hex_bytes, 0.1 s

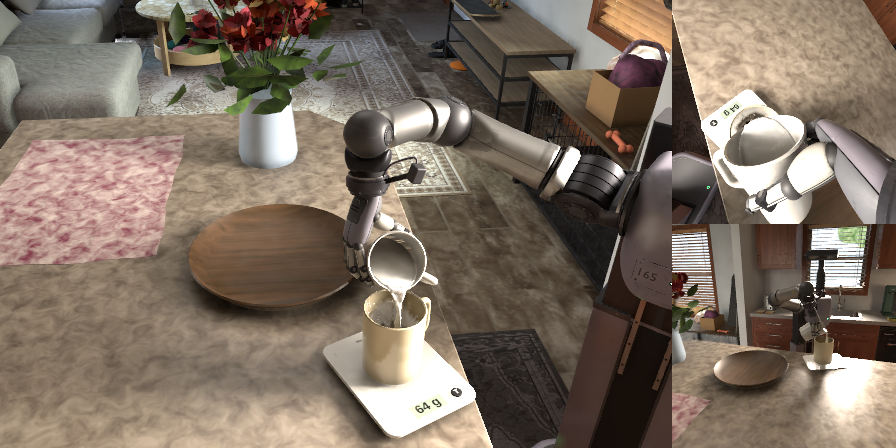R 84 591 825, 55 83 11, -69 52 -50, 80, tips 13 -10 103, 17 84 105, 3 81 106, -10 80 103. Camera 789, 0 54 84, 100 -1 0

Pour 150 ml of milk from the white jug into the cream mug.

80080080080D7E2816306800800800800800800800800800800800800
